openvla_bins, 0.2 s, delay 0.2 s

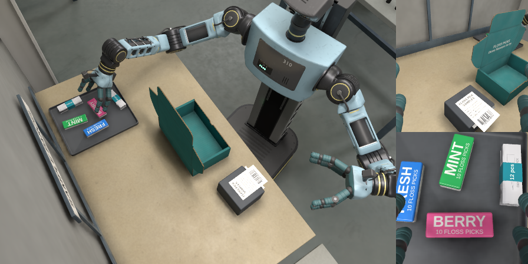R -405 -128 1262, -51 72 48, -64 -68 35, 104, tips 19 -61 131, 19 60 131, -19 60 131, -19 -60 131. L 316 131 880, -97 -2 24, 12 -90 41, 112, tips 19 66 131, 19 -66 131, -19 -66 131, -19 66 131. Base. Camera 1133, 5 -48 -87

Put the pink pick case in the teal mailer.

126 133 136 128 128 128 210 128 135 128 128 120 128 128 120 128 128 136 128 128 128 128 128 128 128 255 128 128 128 128 128 128 128 128 128 128 128 128 128 128 128
